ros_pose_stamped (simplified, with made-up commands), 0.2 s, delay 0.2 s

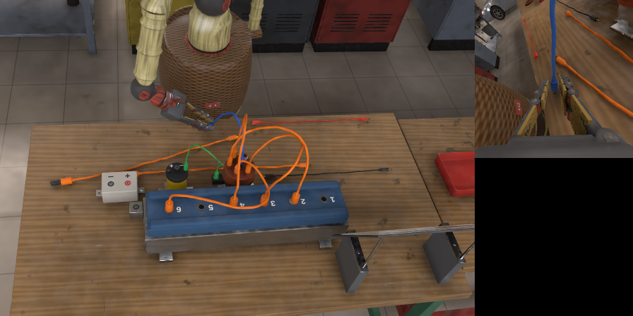R 368 -57 864, 8 79 -61, 87 -35 -34, 24. Base. Camera 1589 -351 2262, -59 21 -78, 20 97 11
pose: {position: {x: 0.3683, y: -0.0574, z: 0.8639}, orientation: {x: -0.781, y: -0.441, z: -0.253, w: 0.362}}
gripper: {position: 0.0242}
base: {forward: 0.0000, left: 0.0000, turn_left: 0.000}

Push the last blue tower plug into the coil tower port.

pose: {position: {x: 0.3686, y: -0.0547, z: 0.8628}, orientation: {x: -0.781, y: -0.441, z: -0.254, w: 0.361}}
base: {forward: -0.0002, left: 0.0001, turn_left: 0.000}
